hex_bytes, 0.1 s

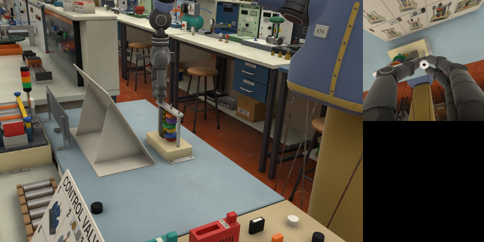R -65 380 1216, 1 100 1, -13 -1 99, 13, tips 0 -20 176, 15 16 177, -15 15 177. Base. Camera 567, 1 37 93, 100 -3 0

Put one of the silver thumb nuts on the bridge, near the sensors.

8068037FF7FE7F4A4BFFF800800800800800800800800800800800800
